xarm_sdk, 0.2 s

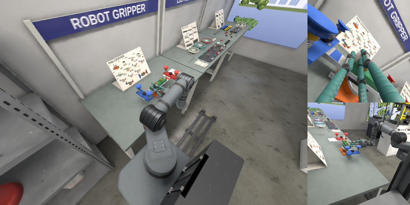R 509 -418 144, 100 1 1, -1 2 100, 23. Base. Camera -6 112 793, 44 -46 -77, -73 -69 0
arm.set_servo_cartesian([509.4, -418.1, 143.9, 89.7, 0.9, 90.5])
arm.set_gripper_position(154)
base.move(0.0, 0.0, 0.0)

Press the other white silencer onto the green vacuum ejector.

arm.set_servo_cartesian([508.5, -417.4, 146.6, 89.7, 0.9, 90.5])
arm.set_gripper_position(222)
base.move(0.0, 0.1, 0.0)
